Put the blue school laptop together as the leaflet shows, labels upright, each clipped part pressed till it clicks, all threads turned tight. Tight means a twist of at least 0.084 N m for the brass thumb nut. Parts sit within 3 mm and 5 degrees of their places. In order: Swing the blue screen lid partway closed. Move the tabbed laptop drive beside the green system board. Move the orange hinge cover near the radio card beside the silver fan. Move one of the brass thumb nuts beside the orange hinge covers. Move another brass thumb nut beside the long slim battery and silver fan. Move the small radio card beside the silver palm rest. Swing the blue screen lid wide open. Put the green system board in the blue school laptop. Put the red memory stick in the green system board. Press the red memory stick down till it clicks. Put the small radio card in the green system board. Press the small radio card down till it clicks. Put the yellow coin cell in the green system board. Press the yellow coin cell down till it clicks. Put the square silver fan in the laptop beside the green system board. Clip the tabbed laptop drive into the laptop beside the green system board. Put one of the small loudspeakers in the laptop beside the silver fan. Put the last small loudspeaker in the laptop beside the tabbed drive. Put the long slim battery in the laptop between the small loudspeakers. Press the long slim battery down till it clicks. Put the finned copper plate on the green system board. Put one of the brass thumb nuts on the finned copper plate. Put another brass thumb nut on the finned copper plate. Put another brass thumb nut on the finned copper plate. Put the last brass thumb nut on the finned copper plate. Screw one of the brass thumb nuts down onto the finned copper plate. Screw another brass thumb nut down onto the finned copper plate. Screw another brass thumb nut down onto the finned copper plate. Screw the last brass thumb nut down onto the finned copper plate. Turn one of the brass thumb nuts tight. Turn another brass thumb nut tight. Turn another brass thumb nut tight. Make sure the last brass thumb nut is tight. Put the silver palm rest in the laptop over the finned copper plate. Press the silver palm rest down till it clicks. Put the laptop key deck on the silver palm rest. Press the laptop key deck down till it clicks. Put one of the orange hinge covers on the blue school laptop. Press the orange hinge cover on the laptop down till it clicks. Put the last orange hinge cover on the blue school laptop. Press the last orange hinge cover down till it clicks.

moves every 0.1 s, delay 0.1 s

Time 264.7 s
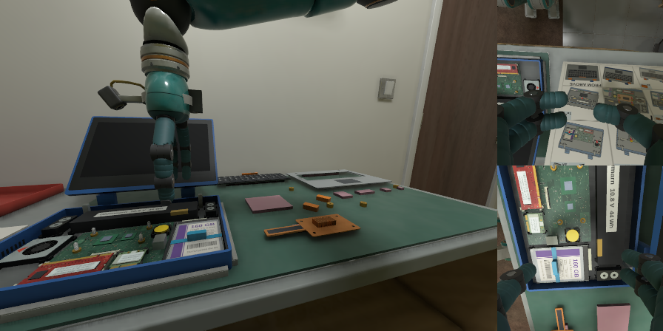C510 R474516308500600500474500597091t500443646i512551647m488551647e548443312 L400478267500600500404500474025t500522629i512480631m488480630e368445205

R544506502t500509500i500487487m500487486
R544505502t500509498i500488486m500488487
R544507501t500509494i500489490m500489491
R544506502t500509491i500490496m500490497
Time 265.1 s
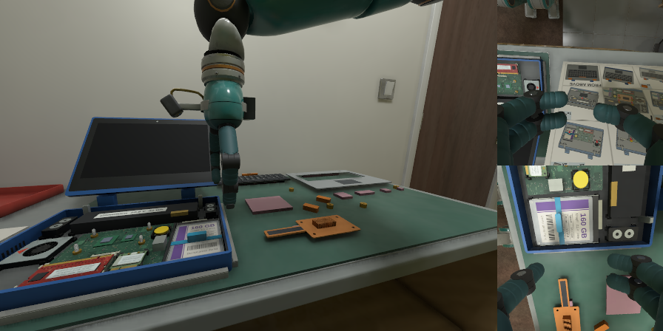C510 R494519309500600500474500597063t500453645i512533635m488533634e567443312 L400478267500600500404500474025t500522629i512480631m488480630e368445205

R544506502t500510488i500490499m500494499
R544507501t500511489i500495500m500495500e542501487
R544507501t500509493i500495500m500495500e541500484
R543506502t500507497e540501482
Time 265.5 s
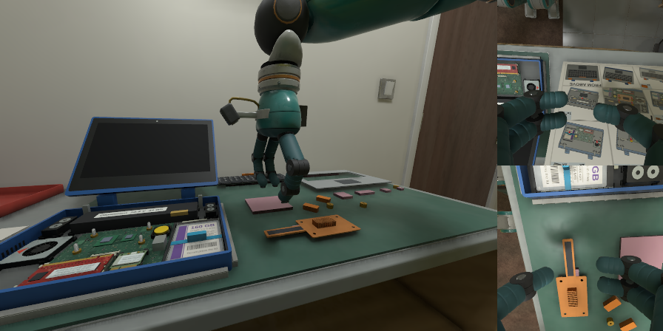C510 R516522310499600499474500597038t500468631i512522631m488523631e590443306 L400478267500600500404499474025t500522629i512480631m488480630e368445205

R539507502t500506500
R532510501t500505500
R519512500
R507512500t500505498i500497498m500497498
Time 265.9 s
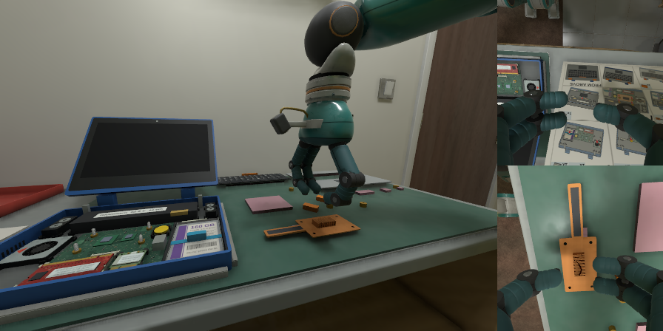C510 R530525311499600499474500597028t500475630i512520631m488520631e601445300 L400478267500600500404499474025t500522629i512480631m488480630e368445205

R502508500t500501500i500499500m500499500
Rt500503499i500497499m500497499
Rt500501501i500502501m500502501
hold
R500501500
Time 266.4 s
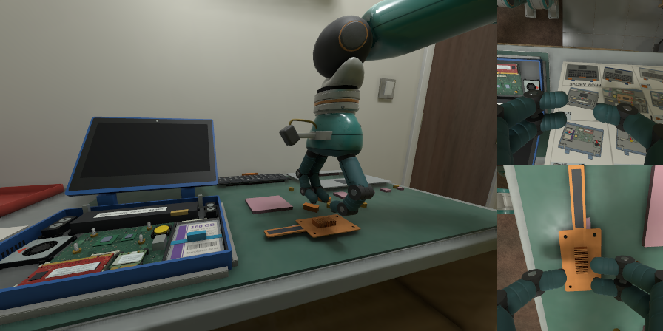C510 R532528310500600499474501597023t500479629i512519630m488519630e602447300 L400478267499600500404499474025t500522629i512480631m488480630e368445205

R498509501i500501500m500501500
R497516502501500500500
R498517502
R500514500
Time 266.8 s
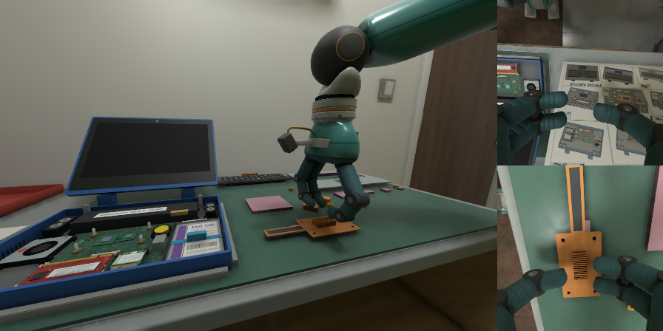C510 R531532311500600500474500597024t500479630i512520631m488520631e601449302 L400478267499600500404499474025t500522629i512480631m488480630e368445205

R500508500
R500502500
hold
hold
Rt500505500i500496500m500496500
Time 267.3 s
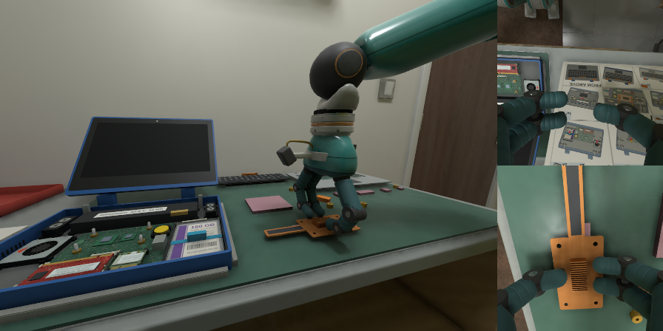C510 R531535311500600500474500597024t500479630i512520631m488520630e601450302 L400478267499600500404499474025t500522629i512480631m488480630e368445205

Ri500495500m500495500
Rt500505500i500495500m500495500
Rt500503500i500495500m500495500
Rt500499500i500495500m500495500
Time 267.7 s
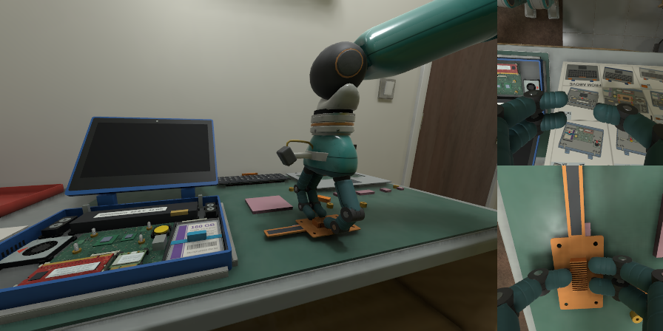C510 R531535311500600500474500597015t500484630i512515631m488515630e601450302 L400478267499600500404499474025t500522629i512480631m488480630e368445205

Rt500497500i500495500m500495500
Rt500500499i500499500m500499500
Rt500504497i500498498m500498498
Rt500509496i500495497m500496497
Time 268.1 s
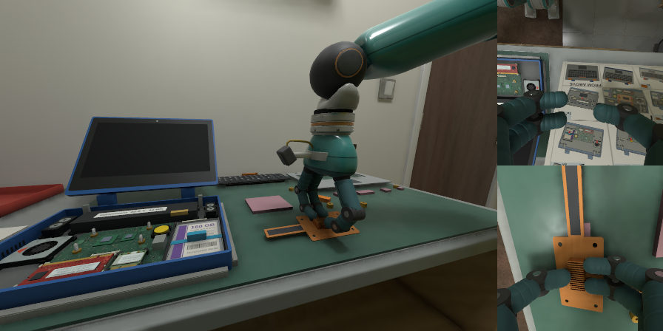C510 R531535311500600500474500597012t500483629i512511631m488512631e601450302 L400478267499600500404499474025t500522629i512480631m488480630e368445205

Rt500507498i500496498m500496498
Rt500507497
Ri500495498
Rt500507496m500495497
Rt500508496i500494497
Rm500494497
R500499500
R499491500
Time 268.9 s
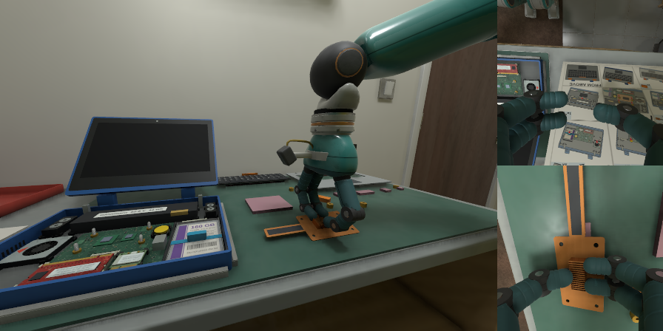C510 R531535311500600500474500597010t500484630i512511630m488512630e601450302 L400478267499600500404499474025t500522629i512480631m488480630e368445205

R497481500
R491470499e494484498
R483463498
R473459497t500509494m500494498
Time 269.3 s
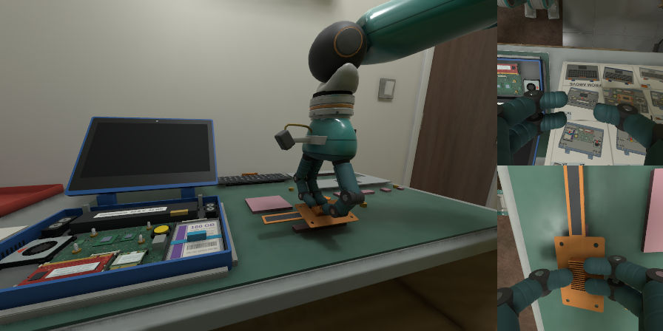C510 R529525311500600501474499597010t500484630i512511630m488511630e599444301 L400478267499600500404499474025t500522629i512480631m488480630e368445205

R466459496
R463458495
R462458495
R463458495e467478503
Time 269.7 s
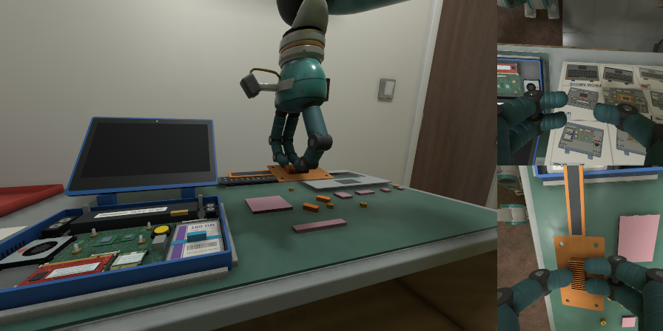C510 R514507309500600501474499597010t500484630i512511630m488512631e586436305 L400478267499600500404499474025t500522629i512480631m488480630e368445205

R463459495e465478501
R460463495e462481501
R457470495e458486502
R453488494e454493503
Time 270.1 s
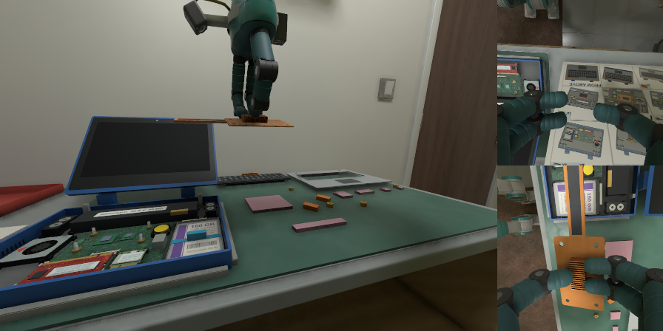C510 R497490306500600501474500597010t500484630i512512630m488512631e569428305 L400478267499600500404499474025t500522629i512480631m488480630e368445205

R451508494e452501504
R456526495e456510506
R461537495e460516506
R464542495e462520505
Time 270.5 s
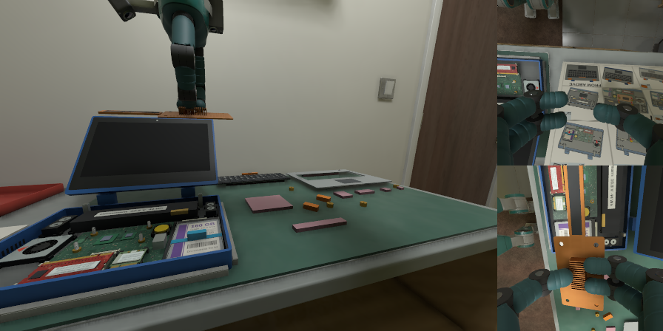C510 R477496303501600500474500597010t500484630i512512630m488512631e549431307 L400478267499600500404499474025t500522629i512480631m488480630e369445205

R465543496e463522503
R465542496e463524501
R465542495e463526499
R467541496e464526496
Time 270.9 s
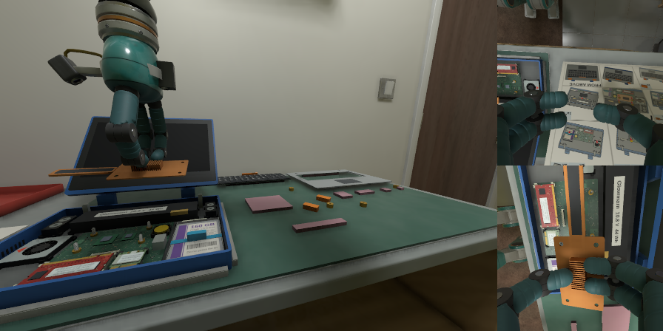C510 R461514301501600500474500597010t500484630i512512630m488512631e532442307 L400478267499600500404499474025t500522629i512480631m488480630e368445205

R470538497e469523494
R481530498
R492520499
R498512499
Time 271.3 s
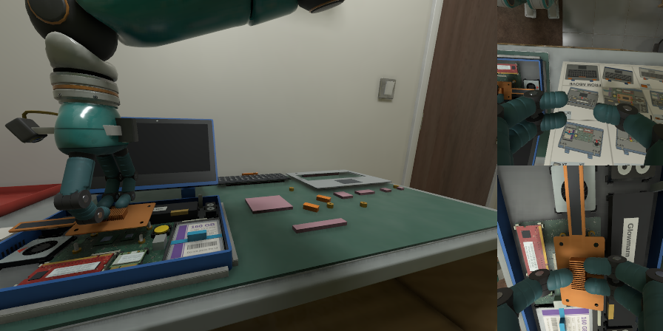C510 R451529300501600500474500597010t500484630i512512630m488512631e522451305 L400478267499600500404499474025t500522629i512480631m488480630e369445205

hold
R500500501
hold
hold
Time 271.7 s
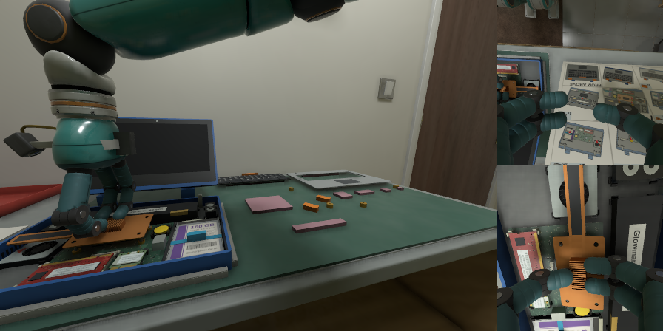C510 R450531300500600500474500597010t500484630i512512631m488512631e522451305 L400478267499600500404499474025t500522629i512480631m488480630e368445205

hold
R501501501495499499500
R501501501490499497500
R501502501488500497500
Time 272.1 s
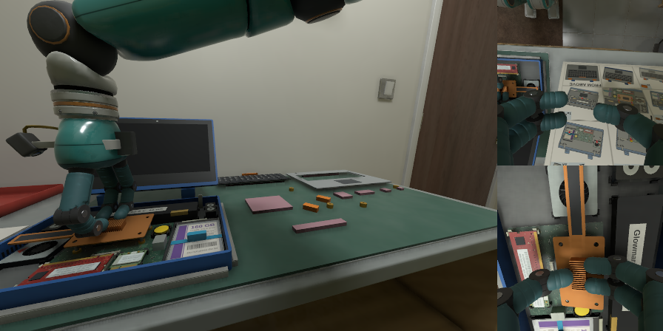C510 R451531300502600495473505596010t500484630i512512631m488512631e522454306 L400478267499600500404499474025t500522629i512480631m488480630e368445205

R501501500489500498500
R501501500493500498500
hold
hold
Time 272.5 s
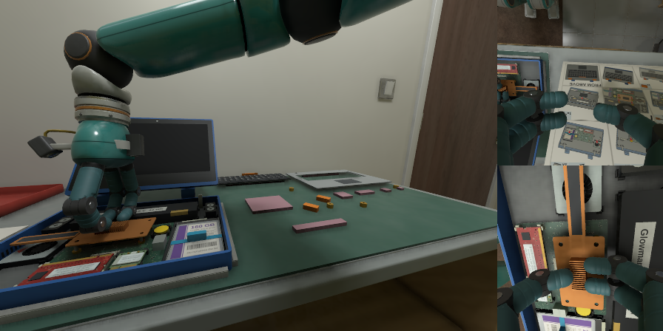C510 R451531300505598482474519595010t500484630i512512631m488512631e521458306 L400478267499600500404499474025t500522629i512480631m488480630e368445205

hold
R500500500
R500502500
R499504500
R499505500
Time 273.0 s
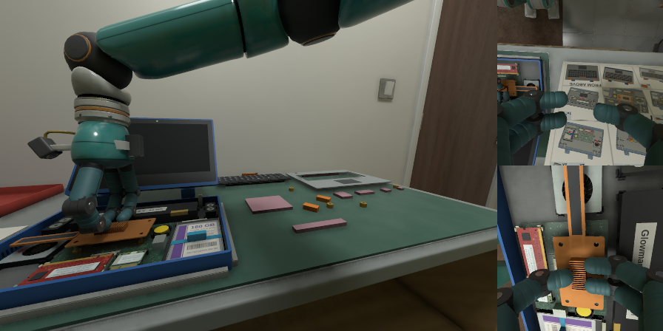C510 R451532300505598482474519595010t500484630i512512631m488512631e521458306 L400478267499600500404499474025t500522629i512480631m488480630e368445205

R500505500
R500506500
R500500500
hold
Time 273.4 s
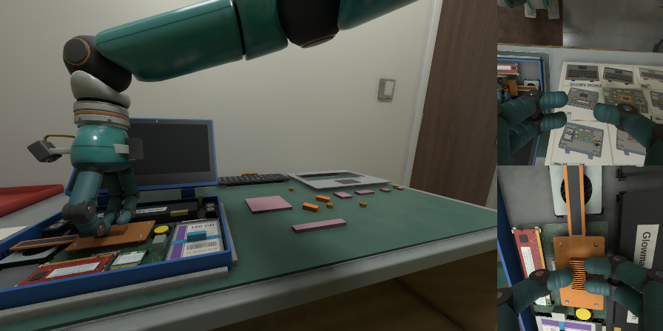C510 R451533300505598483474518595010t500484630i512512630m488511631e520459306 L400478267499600500404499474025t500522629i512480631m488480630e368445205

hold
hold
hold
hold
R500497501499500500500
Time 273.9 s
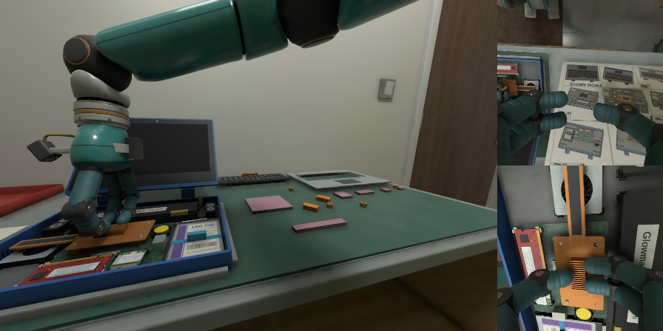C510 R451532300505598482474518595010t500484630i512512630m488512631e521459306 L400478267499600500404499474025t500522629i512480631m488480630e368445205

R501494501i500495498
R501495501499500501500
R500498500
hold
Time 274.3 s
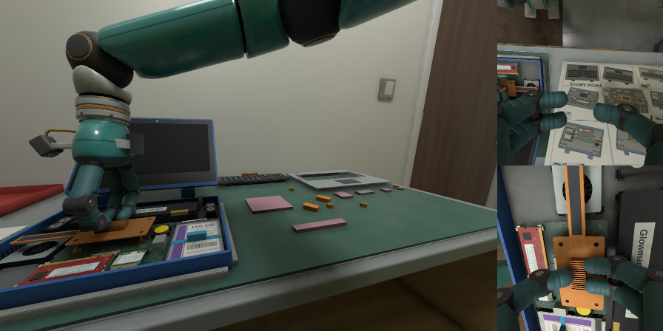C510 R451531300504598481474519595010t500485630i512512631m488512631e522458307 L400478267499600500404499474025t500522629i512480631m488480630e368445205

hold
hold
R499503499500500499500
R499505499
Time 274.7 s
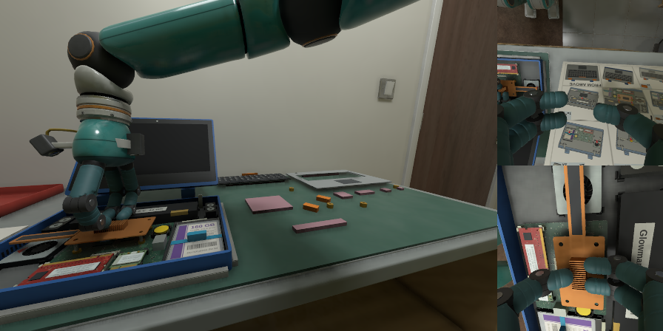C510 R451531300505598481474520595010t500485630i512512631m488512631e521459306 L400478267499600500404499474025t500522629i512480631m488480630e368445205

R500505500
R500505500
R500506500
R500500500
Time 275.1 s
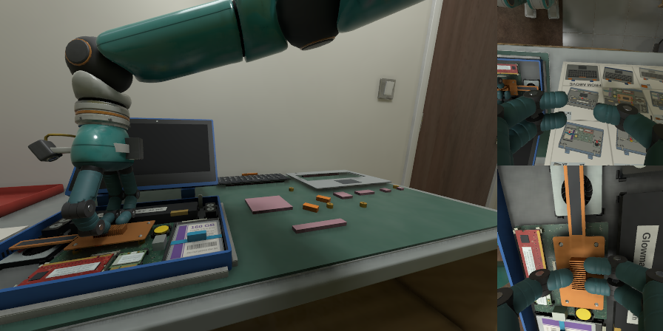C510 R450533300505598482474519595010t500484630i512512631m488512631e520459306 L400478267499600500404499474025t500522629i512480631m488480630e368445205

hold
hold
hold
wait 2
R501497500
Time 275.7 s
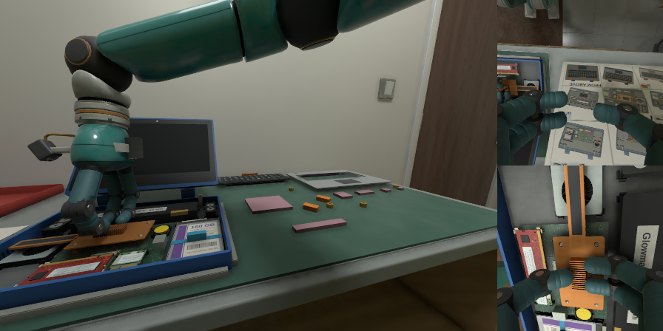C510 R451532300505598481474519595010t500485630i512512631m488512631e521459306 L400478267499600500404499474025t500522629i512480631m488480630e368445205

R501494500499499500500
R500494501
hold
hold
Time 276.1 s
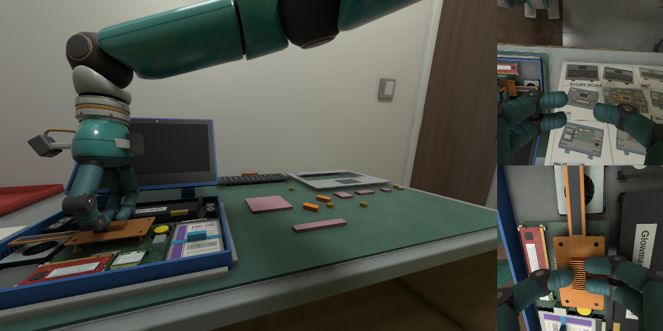C510 R451531300505598481473520594010t500485630i512512631m488512631e521459306 L400478267499600500404499474025t500522629i512480631m488480630e368445205

hold
R500501499501500501500
R500502499502501501500
R500503500
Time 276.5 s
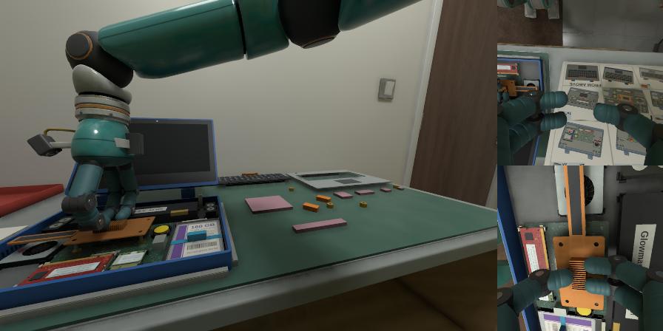C510 R451531300505598481473519594010t500485630i512512631m488512631e521459306 L400478267499600500404499474025t500522629i512480631m488480630e368445205

R500504500
R500504500
R500504500
R500504500
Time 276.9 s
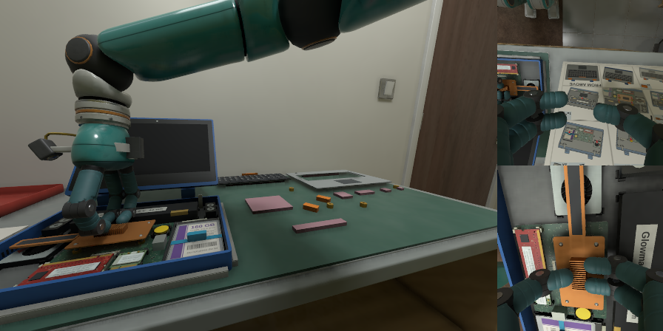C510 R451532300504598482474518595010t500485630i512512631m488512631e521459307 L400478267499600500404499474025t500522629i512480631m488480630e368445205

R500505499
R500506499
R500500500
hold
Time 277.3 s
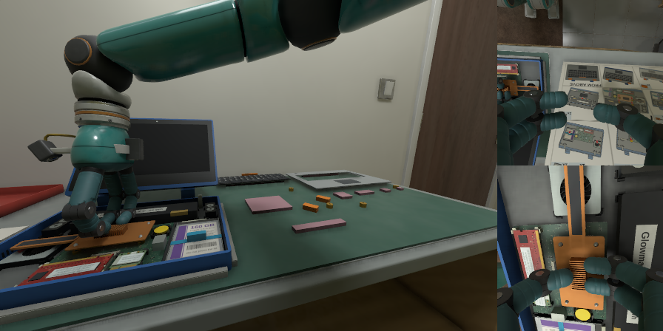C510 R451532300504598483474517595010t500485630i512512631m488512631e521459307 L400478267499600500404499474025t500522629i512480631m488480630e368445205

hold
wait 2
R500500500500500500500
R500499500
R500495500
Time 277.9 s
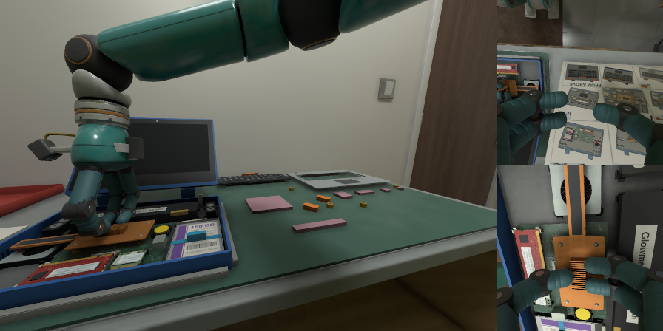C510 R451532300504598483474518595010t500485630i512512631m488512631e521459307 L400478267499600500404499474025t500522629i512480631m488480630e368445205

R500493499499500500500
R500495499
hold
hold
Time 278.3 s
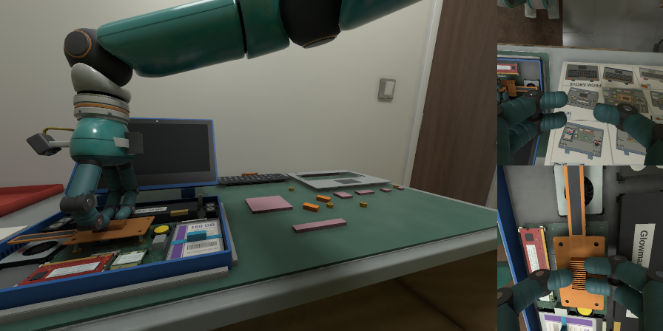C510 R451530300504598482474519595010t500485630i512512631m488512631e521458307 L400478267499600500404499474025t500522629i512480631m488480630e368445205

hold
R500501501
R500503501501499500500
R500504500503499500500
R500503499504500501500
R500502499506500502500
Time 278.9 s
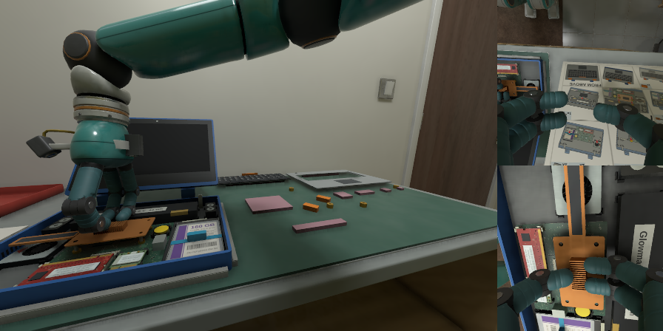C510 R451532300504599485473516595010t500485630i512512631m488512631e521458306 L400478267499600500404499474025t500522629i512480631m488480630e368445205

R500503499508500502500
R500503499508500502500
R500502499507500502500
R500501500
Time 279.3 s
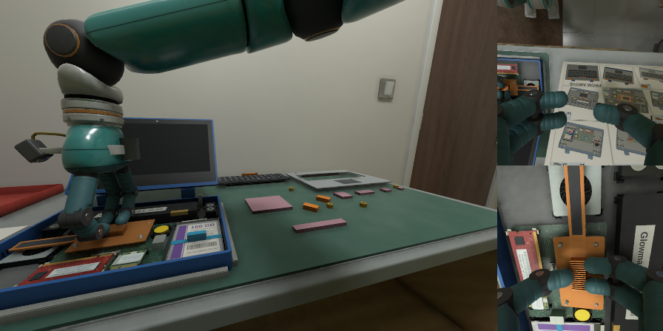C510 R451533300501600496473505596010t500485630i512512631m488512631e522455307 L400478267499600500404499474025t500522629i512480631m488480630e368445205

hold
R500500500501500500500
hold
hold
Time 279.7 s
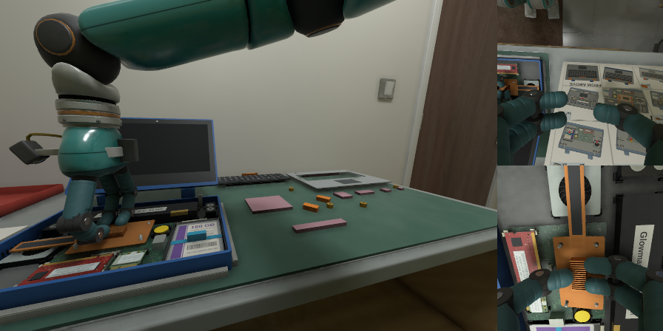C510 R451533299500600498473502596010t500485630i512512631m488512631e522455306 L400478267499600500404499474025t500522629i512480631m488480630e368445205

Rt500508495i500495498m500494497
Rt500503498i500498499m500497499
Rt500499500i500501500m500501500
Rt500498500i500502500m500502500
Rt500496500i500504500m500504500
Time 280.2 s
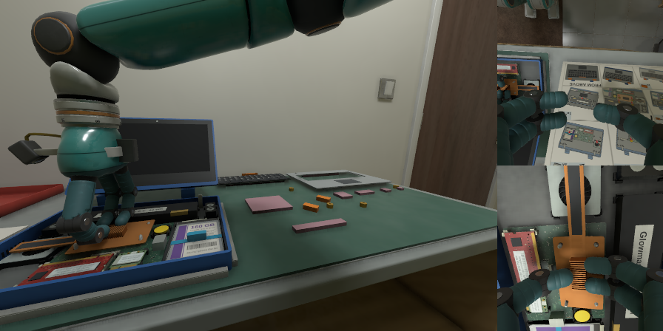C510 R451533300500600499473501596011t500484630i512512631m488512631e522455306 L400478267499600500404499474025t500522629i512480631m488480630e368445205

Rt500496500i500506500m500506500
Rt500498500
Ri500503500
hold
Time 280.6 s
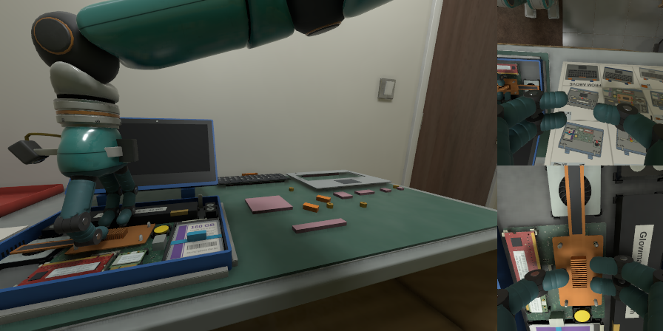C510 R451533299500600498473502596021t500481630i512518631m488518631e522455306 L400478267499600500404499474025t500522629i512480631m488480630e368445205

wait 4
R500495501
R500489501
R500485500
R500486499
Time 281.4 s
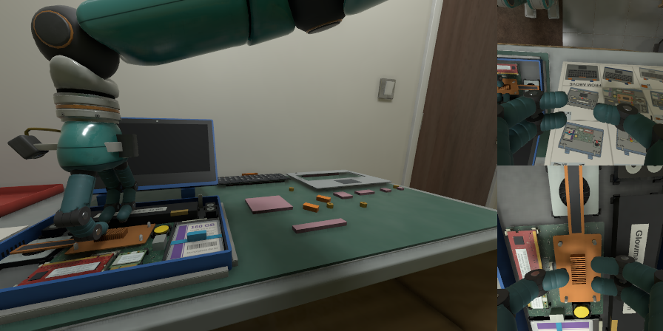C510 R451530300500600499473501596021t500481630i512518631m488518631e523453306 L400478267499600500404499474025t500522629i512480631m488480630e368445205

R500491500
R500496500
hold
R500500500
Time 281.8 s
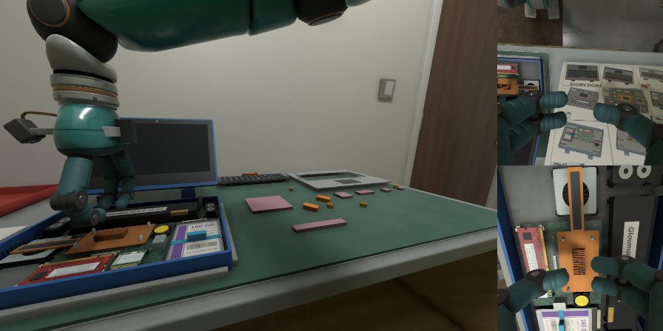C510 R451527300500600499473501596021t500481630i512518631m488518631e523452306 L400478267499600500404499474025t500522629i512480631m488480630e368445205

R501501500t500501500i500499499m500499499
R507501502500499500500e507496502
R516500505500498500500i500499500e514494505
R528500510500496500500m500499500e526496510
